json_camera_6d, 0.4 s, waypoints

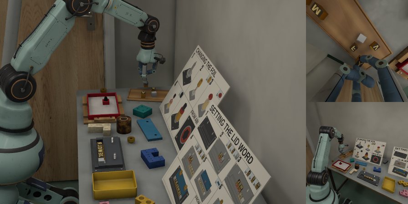R -24 -94 2199, -1 90 43, -97 9 -22, 25, tips 0 29 102, 15 9 148, -14 6 147. Base. Camera 901, 1 -91 -42
{"arm": {"position": [-0.024, -0.094, 2.199], "rotation": [0.232, 0.420, -0.877, -0.973, 0.089, -0.215], "gripper": 0.025, "thumb": [0.000, 0.029, 0.102], "index": [0.015, 0.009, 0.148], "middle": [-0.014, 0.006, 0.147]}, "base": [0.000, 0.000, 0.000]}

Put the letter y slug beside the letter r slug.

{"arm": {"position": [-0.036, -0.102, 2.118], "rotation": [-0.375, 0.415, -0.829, -0.927, -0.141, 0.348], "gripper": 0.010, "thumb": [0.000, 0.028, 0.101], "index": [-0.001, 0.004, 0.140], "middle": [-0.002, 0.008, 0.143]}, "base": [0.000, 0.000, 0.000]}
